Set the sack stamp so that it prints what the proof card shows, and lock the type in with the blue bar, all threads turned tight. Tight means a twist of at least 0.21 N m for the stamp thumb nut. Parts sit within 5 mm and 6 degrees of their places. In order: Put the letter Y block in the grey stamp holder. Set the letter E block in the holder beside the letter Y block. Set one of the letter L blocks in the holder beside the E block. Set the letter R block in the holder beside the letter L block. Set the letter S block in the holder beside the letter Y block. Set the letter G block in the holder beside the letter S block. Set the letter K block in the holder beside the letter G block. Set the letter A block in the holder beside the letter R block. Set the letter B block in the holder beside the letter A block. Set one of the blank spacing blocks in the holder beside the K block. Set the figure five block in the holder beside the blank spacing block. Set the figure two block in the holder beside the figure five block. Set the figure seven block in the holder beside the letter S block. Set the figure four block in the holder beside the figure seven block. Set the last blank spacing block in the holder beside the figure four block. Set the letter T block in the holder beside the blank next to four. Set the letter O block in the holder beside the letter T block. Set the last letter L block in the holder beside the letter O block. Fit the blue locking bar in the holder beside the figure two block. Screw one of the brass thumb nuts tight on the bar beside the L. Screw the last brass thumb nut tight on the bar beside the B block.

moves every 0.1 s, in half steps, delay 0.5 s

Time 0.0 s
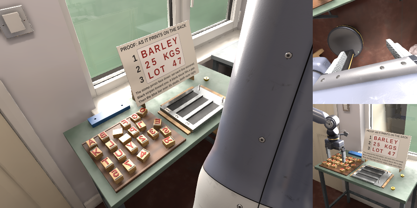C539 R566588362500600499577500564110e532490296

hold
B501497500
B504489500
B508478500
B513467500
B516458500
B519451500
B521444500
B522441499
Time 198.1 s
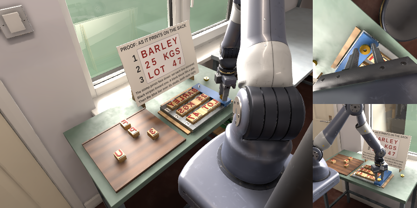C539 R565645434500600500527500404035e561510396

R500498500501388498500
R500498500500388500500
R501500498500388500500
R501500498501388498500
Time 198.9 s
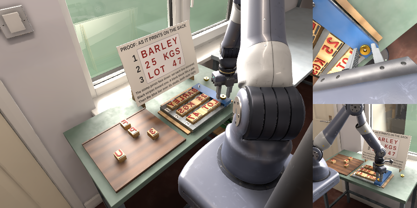C539 R565645434499600500596501526035e561510396

R500498500502394501500
R500498500501422498500
R501500498501452498480
R501500498500476500500
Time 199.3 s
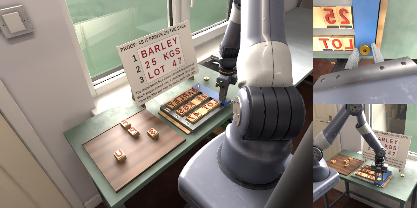C539 R565645434500600499545501589035e561510396

hold
hold
R500498500500508500500
R500498500500548500500
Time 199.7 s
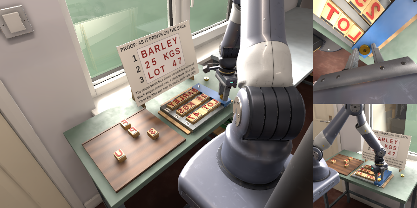C539 R565645434501600500477500597030e561510396

R500498500500588500500
R500498500500608500500
R500498500500612500500
R500498500502612501500
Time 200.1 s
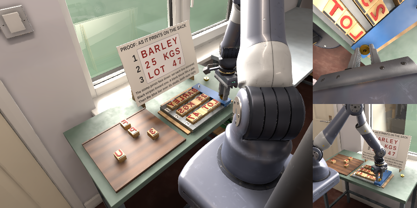C539 R565645434501600500474500597025e561510396

R500498500502610501500
R500498500502612501500
R500500500502612501500
R500500500502612501500
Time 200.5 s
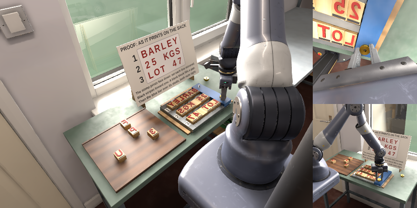C539 R565645434501600499547500588025e561510396

R498500499502610501500
R498500499502610501500
R498500499502612501500
R498500499501610503500
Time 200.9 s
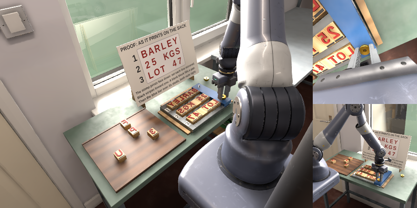C539 R565645434500600499594500535025e561511396

R498500499501610503500
R498500499502610501500
R498500499502608501500
R500500500502598501500
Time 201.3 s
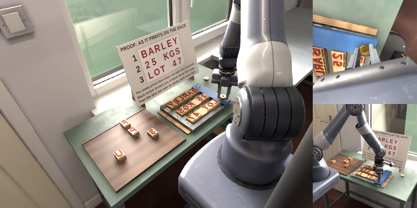C539 R566645434500600499589499454025e561511396

R500498500502586501500
R500498500502574501500
R498498499502562501500
R498498499502552501500
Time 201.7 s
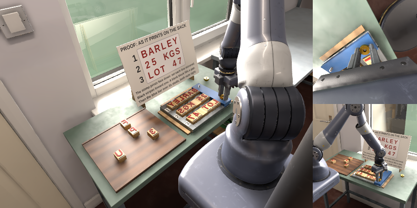C539 R566645434500600499517499401025e561511396

R500498500500544500500
R500498500500528500500
hold
hold
